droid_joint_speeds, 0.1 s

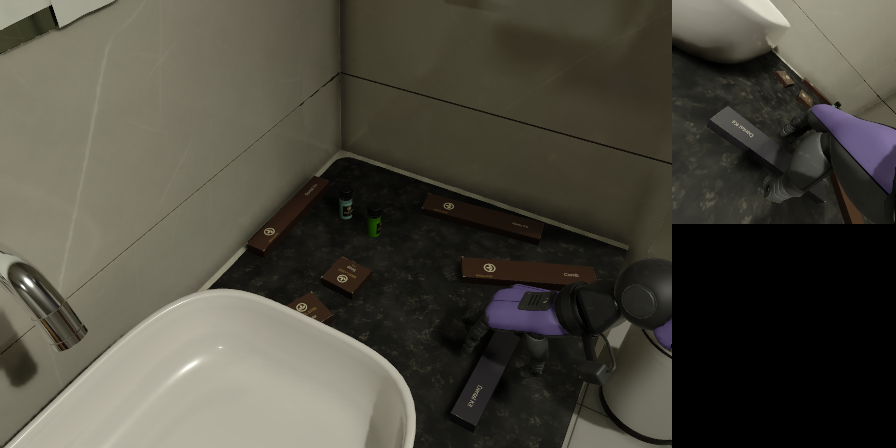R joints -30 2 110 57 -64 -29, 457 123 31, 9 -1 -100, 100 -3 10, 61, tips 15 9 122, 24 87 123, 6 84 123, -9 32 79, -19 32 71. Torso joints 433. Camera 393 636 703, 39 -63 -67, -86 -51 -1

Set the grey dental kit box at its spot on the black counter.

[0.05, -0.07, -0.05, -0.30, 0.08, 0.29, 0.51, 0.000, 0.010, 0.000, 0.000, -0.034, -0.001, 0.000, -0.040, 0.000, 0.000, 0.000, 0.000, 0.000, 0.000, 0.000, 0.000]
